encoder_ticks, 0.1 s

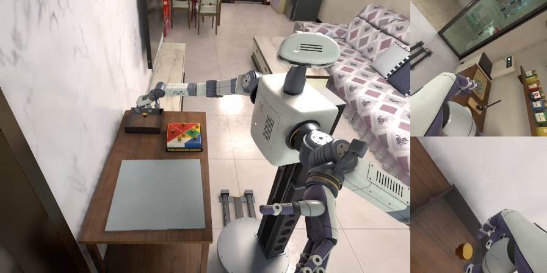R joints 21 57 -10 52 50 -38 -19, 537 -731 97, 0 -35 -94, 99 -16 6, 29, tips 15 16 125, 15 77 126, 6 43 75, -10 40 66, -21 39 60. L joints 83 109 -44 135 -128 84 -13, 400 528 636, 99 11 -7, 13 -92 36, 96, tips 15 12 123, 21 -106 124, 4 -106 125, -13 -107 122, -28 -104 102. Torso joints 806. Base. Camera 611 708 1048, -25 -73 -63, -96 29 5
2285,2694,1932,2645,2613,1619,1835,29,15,16,125,15,77,126,6,43,75,-10,40,66,-21,39,60,2992,3293,1543,3589,589,3009,1903,96,15,12,123,21,-106,124,4,-106,125,-13,-107,122,-28,-104,102,806,0,0,2048

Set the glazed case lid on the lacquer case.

2294,2679,1927,2615,2618,1639,1814,23,15,20,125,15,71,126,6,43,75,-10,40,65,-21,39,60,2992,3293,1543,3589,589,3009,1903,96,15,12,123,21,-106,124,4,-106,125,-13,-107,122,-28,-104,102,806,0,0,2048
